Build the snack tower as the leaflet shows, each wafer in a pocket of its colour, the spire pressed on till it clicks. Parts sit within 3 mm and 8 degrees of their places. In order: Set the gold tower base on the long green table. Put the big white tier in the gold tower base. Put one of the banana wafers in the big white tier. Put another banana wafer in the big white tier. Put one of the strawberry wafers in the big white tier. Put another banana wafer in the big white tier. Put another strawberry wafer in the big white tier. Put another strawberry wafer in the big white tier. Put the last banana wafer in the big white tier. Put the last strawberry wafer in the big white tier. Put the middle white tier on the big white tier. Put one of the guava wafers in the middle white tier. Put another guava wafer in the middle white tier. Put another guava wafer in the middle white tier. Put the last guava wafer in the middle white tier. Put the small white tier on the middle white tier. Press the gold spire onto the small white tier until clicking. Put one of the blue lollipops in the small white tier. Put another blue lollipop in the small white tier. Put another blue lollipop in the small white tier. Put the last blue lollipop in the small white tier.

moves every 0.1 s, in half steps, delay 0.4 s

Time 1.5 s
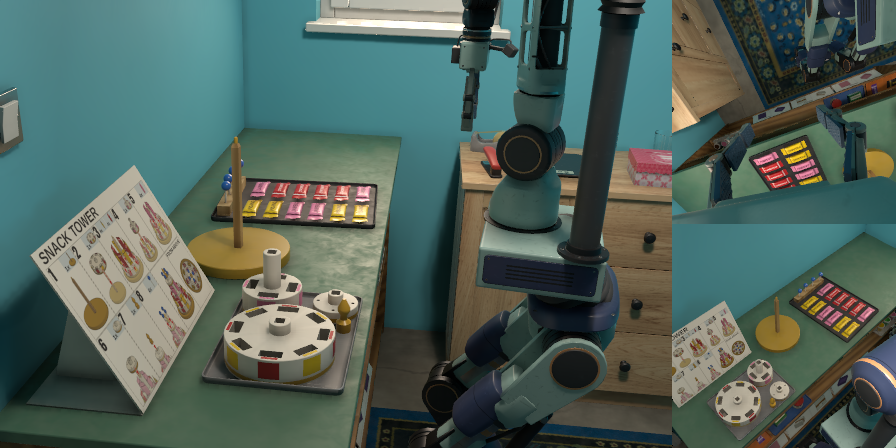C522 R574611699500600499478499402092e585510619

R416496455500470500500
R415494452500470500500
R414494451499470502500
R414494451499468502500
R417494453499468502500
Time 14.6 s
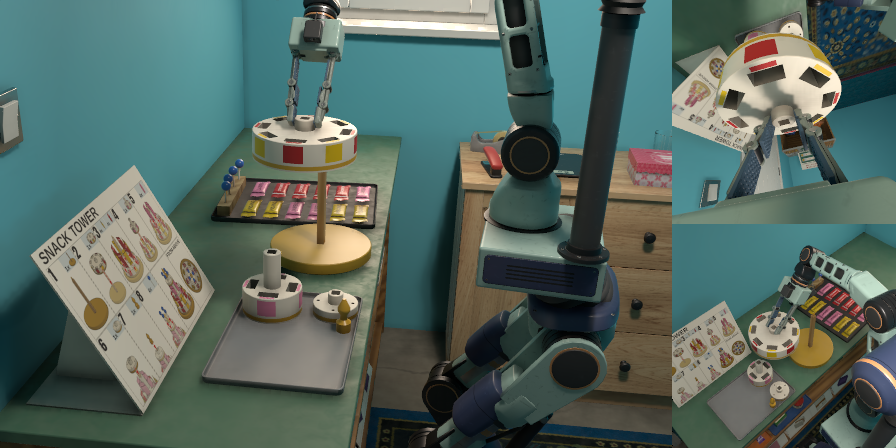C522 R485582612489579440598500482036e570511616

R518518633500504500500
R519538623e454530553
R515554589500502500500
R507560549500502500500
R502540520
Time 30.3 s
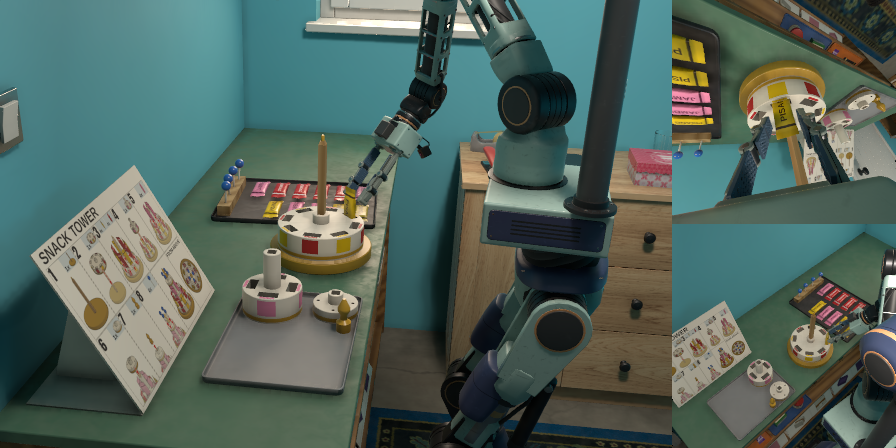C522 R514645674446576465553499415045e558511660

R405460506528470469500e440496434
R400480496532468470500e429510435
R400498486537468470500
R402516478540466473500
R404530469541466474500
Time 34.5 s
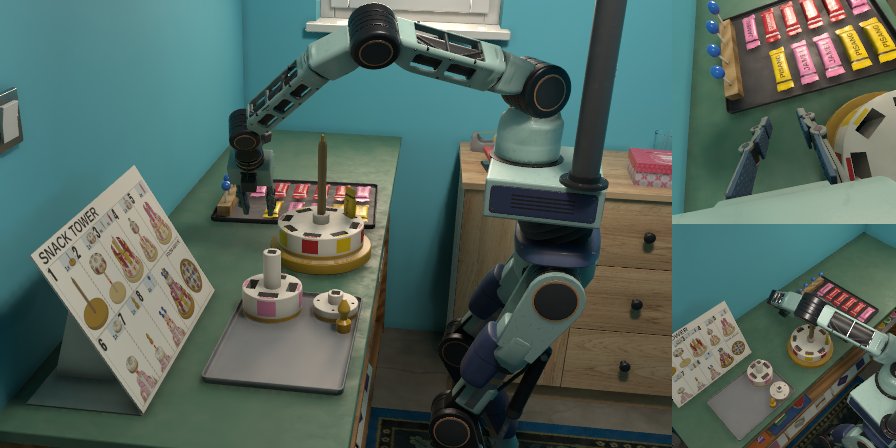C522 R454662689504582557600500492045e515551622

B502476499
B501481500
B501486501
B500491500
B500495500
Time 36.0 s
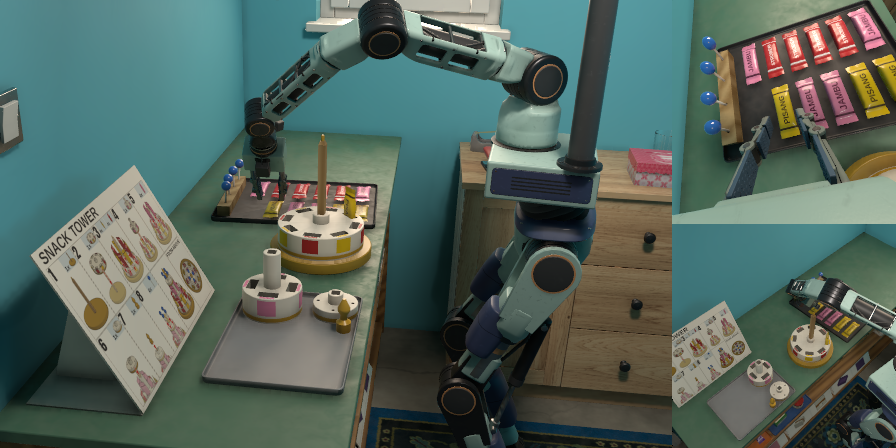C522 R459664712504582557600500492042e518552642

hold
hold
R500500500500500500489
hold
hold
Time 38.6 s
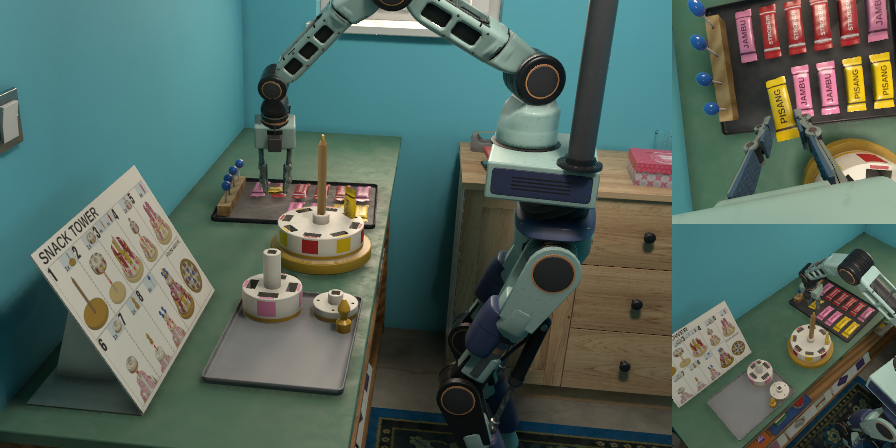C522 R464652705499599516599500511035e529524673

R540454437426470471500
R543466437428470468500
R533496452445476473500
R520526475464486481500
R510526488483494489500
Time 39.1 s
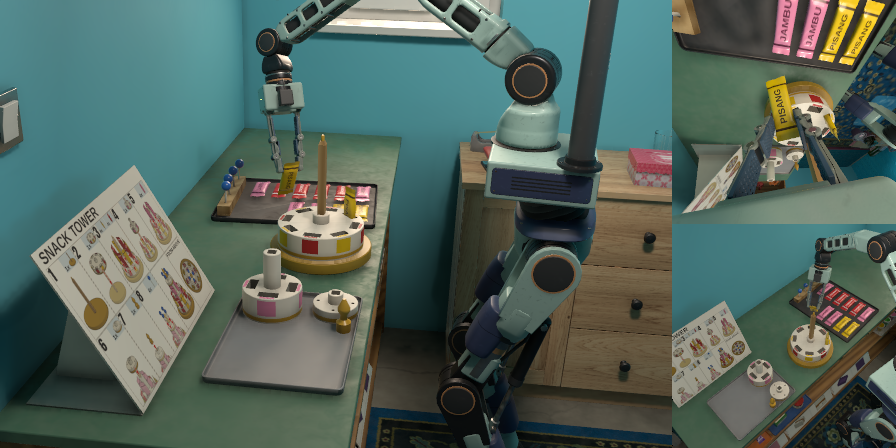C522 R473634688521585451592499539035e530534700

R504512495494498495500
hold
hold
R496508502
R493514502
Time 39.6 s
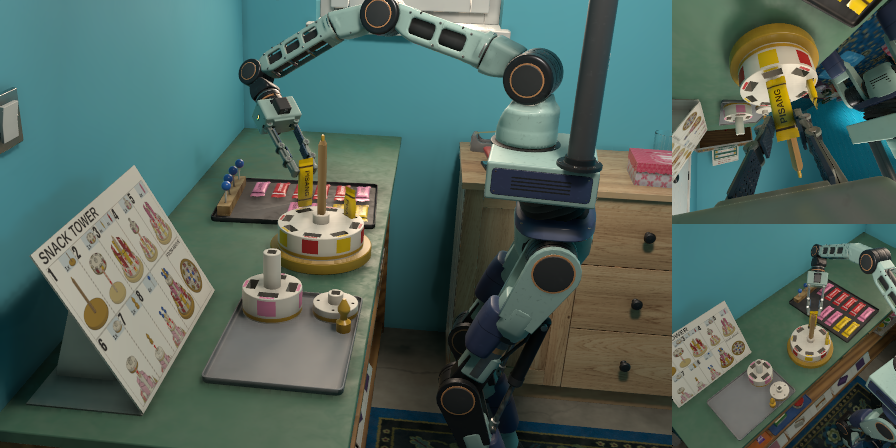C522 R479635680543557430585500553035e523555705

R494520501
R498522499
R498528499
R500534500
R500538500
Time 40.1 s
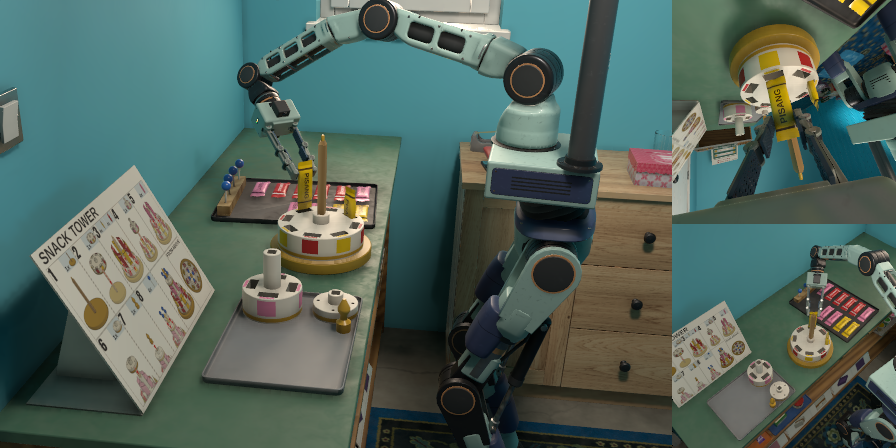C522 R479637680544557430585500553035e522558705

R500534500
R500528500
R500520500
R500512500
hold
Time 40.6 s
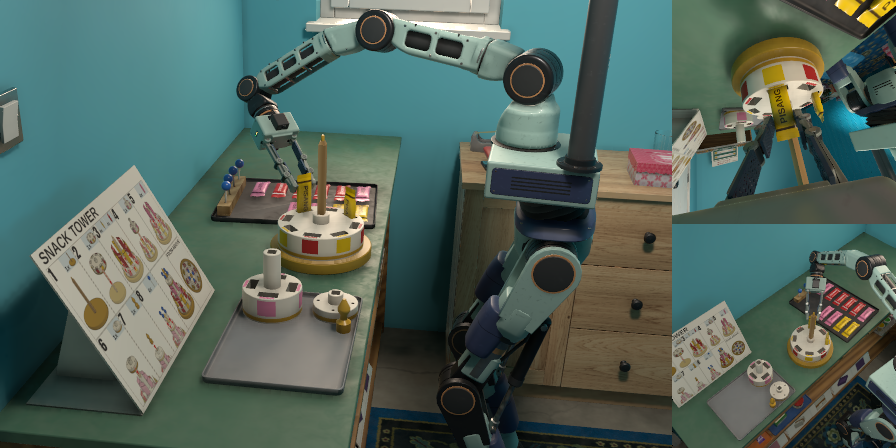C522 R478646680544557430585500553035e521565705

hold
hold
R502500501500500500510
hold
hold
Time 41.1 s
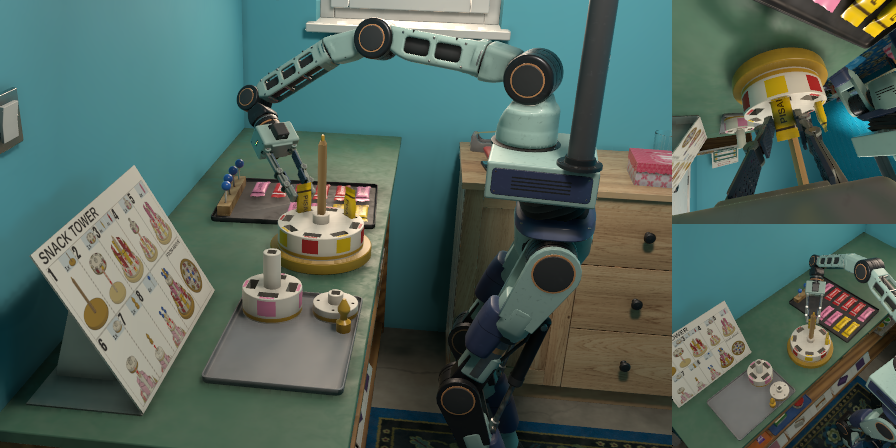C522 R478650680544557430585500553035e521567705

hold
R497498503
R488486518
R477472535503500500500
R472468554511506506500
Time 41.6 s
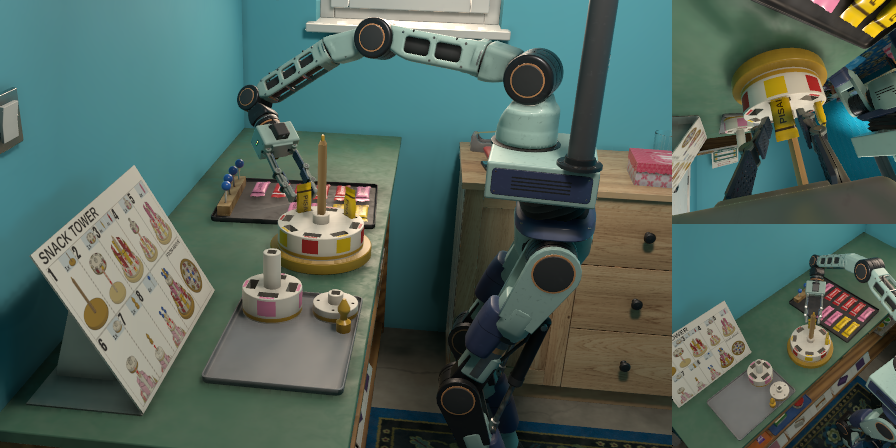C522 R479650680544557430585500553045e521567706

R470472566524510514500
R476486581544518522500e523386500
R484504587557524528500
R496516591566526530500
R500524592570526528500
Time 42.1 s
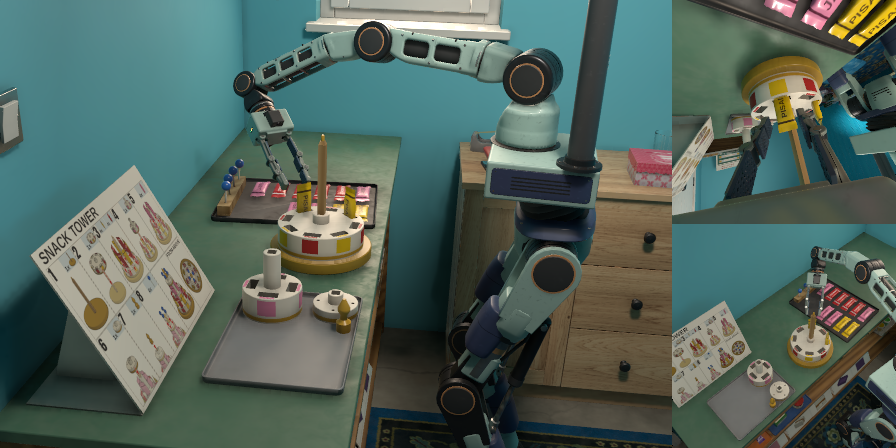C522 R473644691538565434587499550045e522565707

R502528587574524523500
R505532583575526519500
R507536580577526516500
R510538580575526512500e463506362
R510540580576526508500
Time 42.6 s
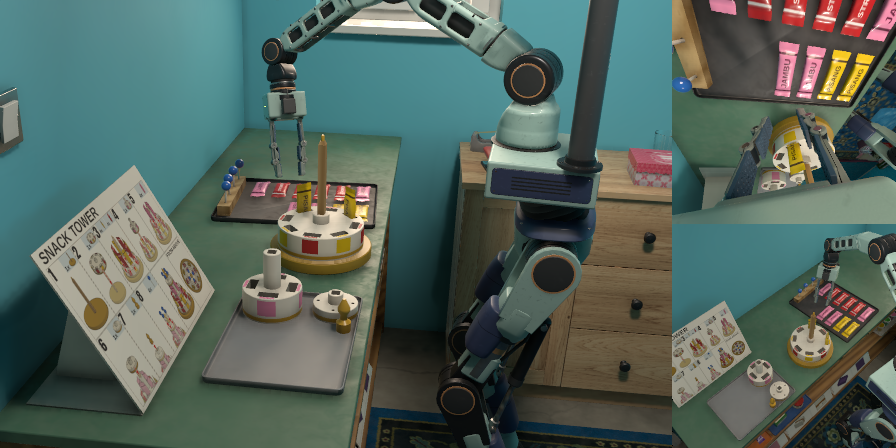C522 R471649716506598481596499527045e532530697

R511542581577526503500
R509536569570522503500
R504524552558516501500
R503514528537510499500
hold
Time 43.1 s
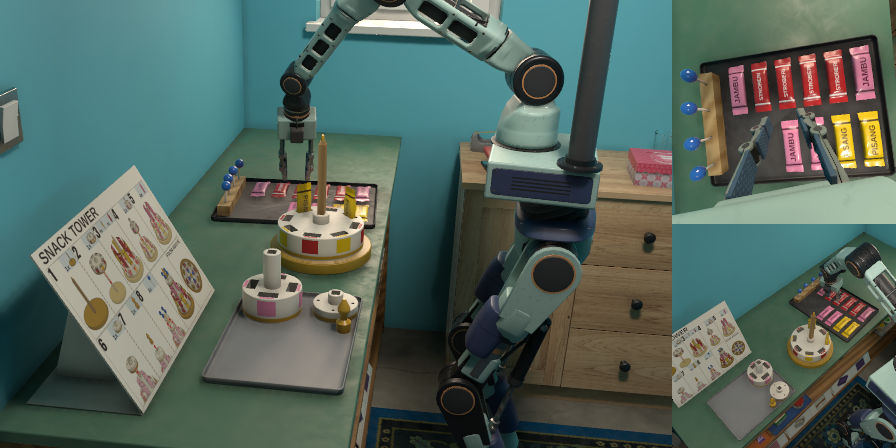C522 R475659739501588548600499501045e521537662

R500502500
hold
hold
R500502500
R500502500
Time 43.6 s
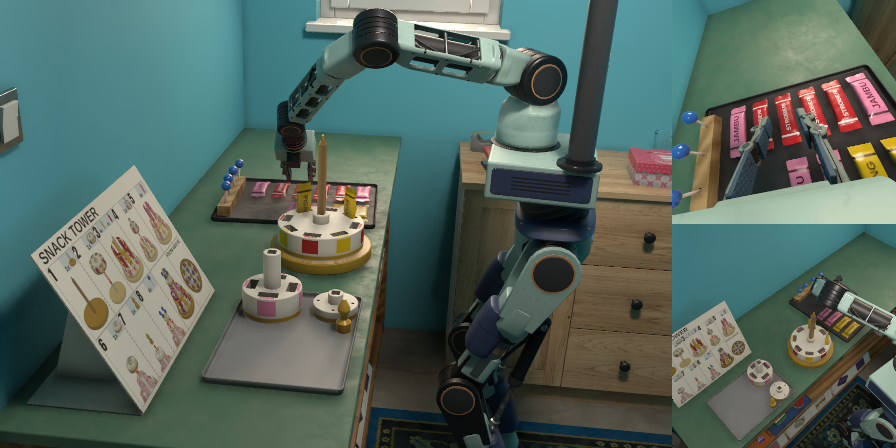C522 R476662746505571570600500492045e516557645

R500502500
R500502500
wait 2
R501528498500500500497
R503554497
R501554498
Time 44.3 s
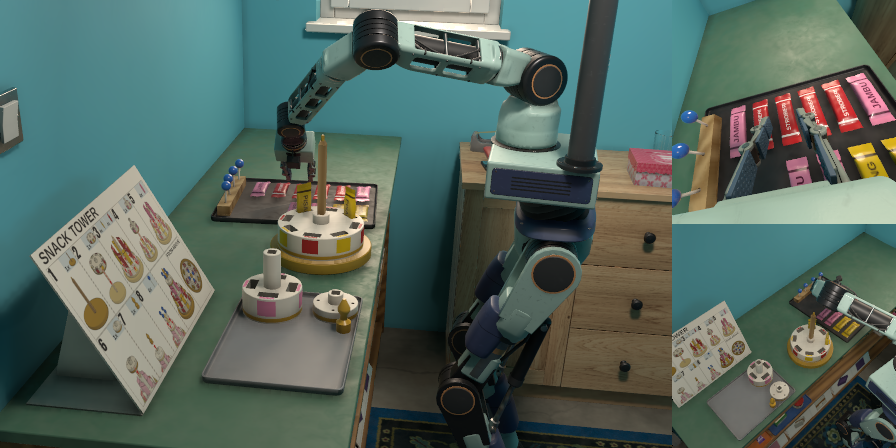C522 R476662746505571570600500493045e516557645

R502538501
R500520500
hold
hold
R500500500500500500490
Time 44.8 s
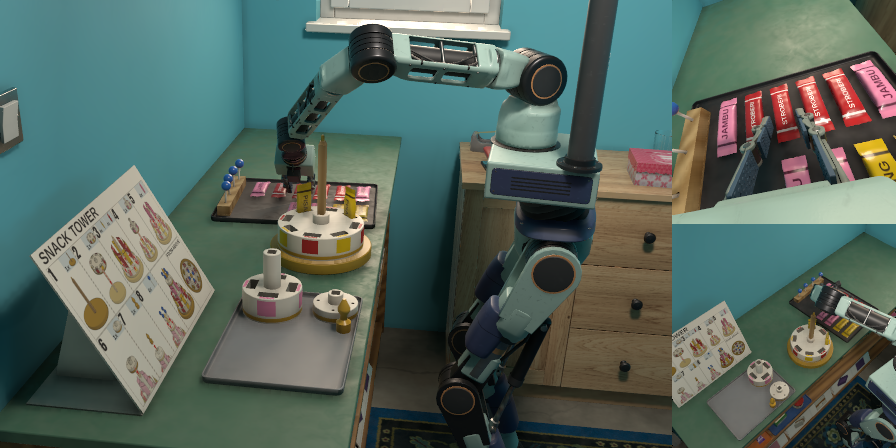C522 R476673746505571570600500492042e515565646

hold
hold
hold
hold
hold
hold
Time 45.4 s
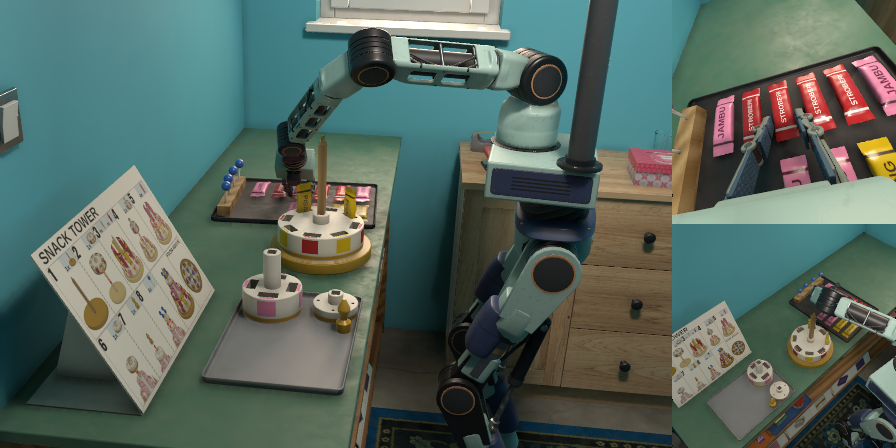C522 R476673746505571570600500492036e514566646

hold
R500498500
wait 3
R500470497497506500500e504478498
R496440489492518501500e507450511
R477424461481542505500e503438544
R459424433471564507500
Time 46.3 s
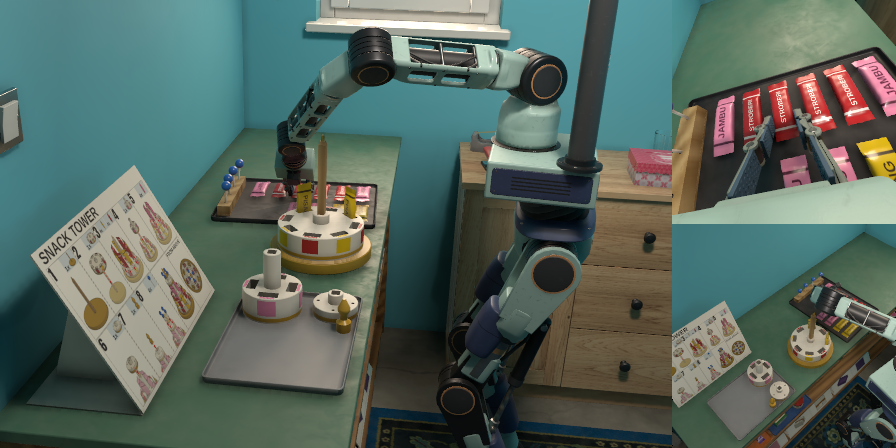C522 R476673746505571570600500492035e514566646

R449430413467574512500
R450440406468576518500
R454450404470576522500
R460456403473576527500
R466460406478576531500
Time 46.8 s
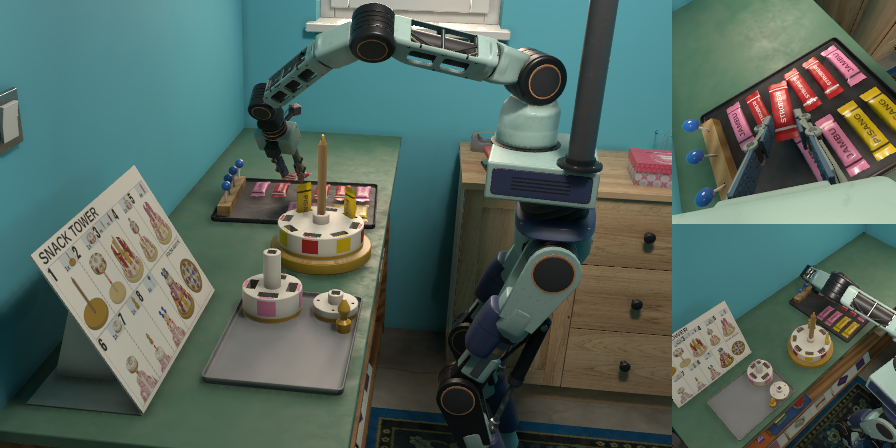C522 R468655733526584548587501451035e515554657

R473464406481576533500e518444484
R479466408487576536500
R485466411492576535500
R493468410498576534500
R501472413504574534500
